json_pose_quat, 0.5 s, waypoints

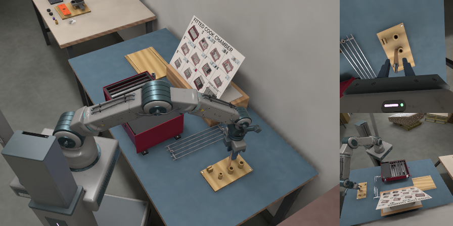R 219 -615 136, -1 0 -100, -89 -45 1, 35. Base. Camera -607 -519 1252, 66 14 -74, 20 -98 0
{"arm": {"position": [0.219, -0.615, 0.136], "rotation": [0.002, 0.851, -0.524, -0.003], "gripper": 0.035}, "base": [0.000, 0.000, 0.000]}

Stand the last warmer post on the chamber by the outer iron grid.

{"arm": {"position": [0.220, -0.615, 0.129], "rotation": [0.002, 0.851, -0.525, -0.002], "gripper": 0.000}}
